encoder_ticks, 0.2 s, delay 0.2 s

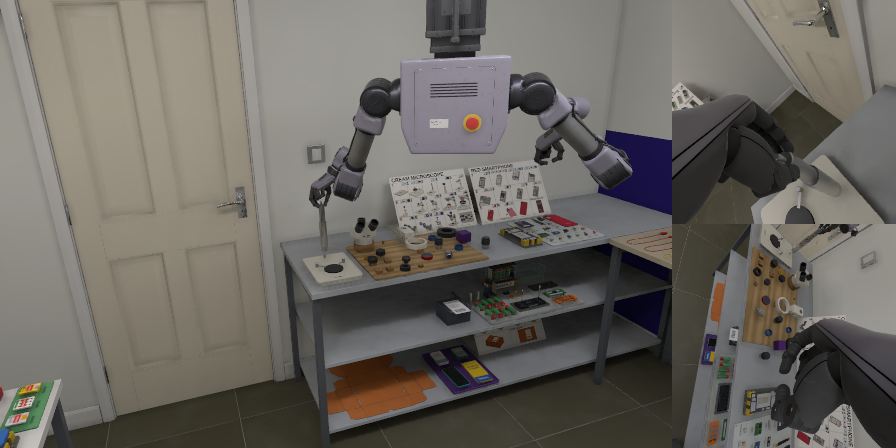R joints 11 44 126 66 -95 -60, 458 -353 1213, 34 -25 -91, 11 97 -23, 4, tips 15 33 108, 22 60 109, 5 44 74, -11 40 66, -27 38 59. L joints 13 22 82 -15 -105 101, 421 531 1044, 0 0 -100, 36 -93 0, 15, tips 17 -32 124, 22 -61 125, 5 -63 125, -12 -43 56, -28 -40 51. Torso joints 762. Base. Camera -1480 -13 1639, 92 23 -33, 23 -97 -5
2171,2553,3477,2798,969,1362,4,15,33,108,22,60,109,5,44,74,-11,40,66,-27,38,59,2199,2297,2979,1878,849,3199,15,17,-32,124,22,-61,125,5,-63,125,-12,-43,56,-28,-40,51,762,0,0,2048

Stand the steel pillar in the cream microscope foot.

2172,2551,3476,2796,968,1362,4,15,32,109,22,61,109,5,44,74,-12,40,65,-27,38,59,2198,2293,2962,1876,866,3205,0,21,-70,105,20,-41,116,5,-42,115,-12,-43,56,-27,-39,51,762,0,0,2048
